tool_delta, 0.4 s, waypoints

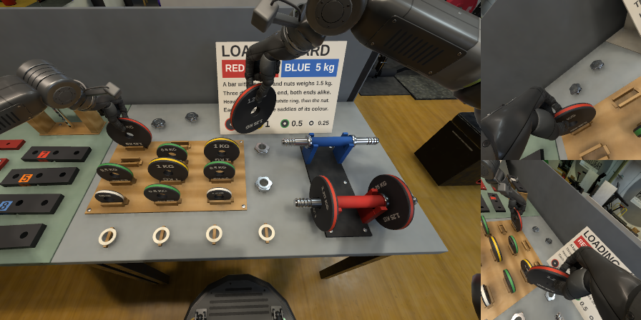R 35 255 386, -12 99 -7, -53 0 85, 1, tips 14 36 124, 16 59 125, 7 45 63, -10 43 56, -22 41 51. L -358 407 455, 0 100 0, 3 0 -100, 3, tips 15 -34 125, 15 -60 126, 7 -44 73, -10 -40 66, -21 -39 59. Base. Head -2 47. Camera 1322, 0 79 61, 100 0 0

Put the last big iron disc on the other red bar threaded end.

R433421472504501478499t504528487i505472486m500500500r500500500l501499500 L500500501500500500497t504469486i507532484m500500497r500500497l500500497 B500500500
